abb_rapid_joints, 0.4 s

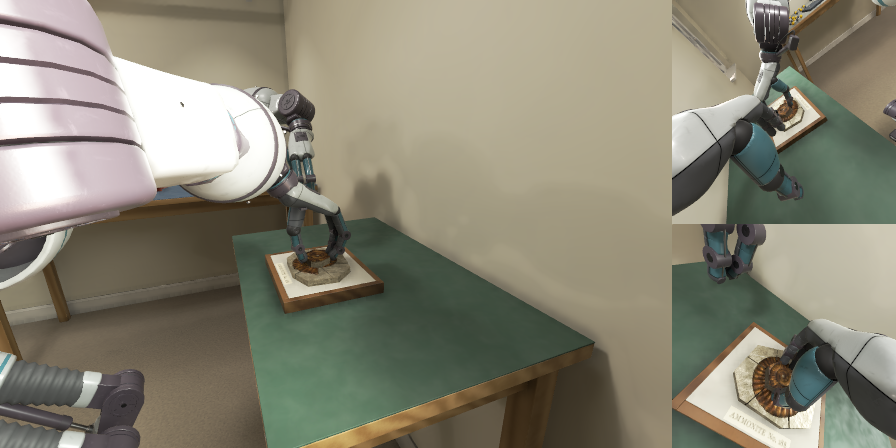R joints -20 117 62 134 66 -70 78, 640 -219 59, 0 0 -100, 100 -4 0, 45, tips 21 25 153, 29 91 154, 6 89 154. L joints 148 37 -100 99 134 -63 -47, 685 -5 155, 0 -1 -100, 18 98 -1, 100, tips 21 2 154, 30 -118 155, 6 -118 155. Torso joints 270. Base. Camera 393 -844 333, 41 86 -30, 90 -44 -3
T_ROB_R: MoveAbsJ [-20.2,117.0,62.1,133.8,65.6,-70.4,77.6], vmax, fine, tool0;
T_ROB_R: g_MoveTo 44.8;
T_ROB_R: Set_thumb [21.3,24.9,153.2];
T_ROB_R: Set_index [29.4,91.3,154.1];
T_ROB_R: Set_middle [5.6,88.8,154.4];
T_ROB_L: MoveAbsJ [148.3,37.2,-100.1,98.7,133.6,-62.9,-46.7], vmax, fine, tool0;
T_ROB_L: g_MoveTo 100.2;
T_ROB_L: Set_thumb [21.5,2.4,153.5];
T_ROB_L: Set_index [30.4,-118.1,155.0];
T_ROB_L: Set_middle [5.8,-118.4,154.7];
Set_torso [269.9];
Set_base [0.0,0.0,0.0];

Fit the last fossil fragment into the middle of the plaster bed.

T_ROB_R: MoveAbsJ [-20.2,117.0,62.0,133.9,65.5,-70.4,77.6], vmax, fine, tool0;
T_ROB_R: g_MoveTo 47.2;
T_ROB_R: Set_thumb [21.3,23.8,153.3];
T_ROB_R: Set_index [29.4,92.5,154.2];
T_ROB_R: Set_middle [5.6,90.0,154.5];
T_ROB_L: g_MoveTo 100.3;
T_ROB_L: Set_thumb [21.5,2.7,153.5];
T_ROB_L: Set_index [30.3,-118.3,155.0];
T_ROB_L: Set_middle [5.9,-118.3,154.7];
Set_base [0.0,-0.1,0.0];
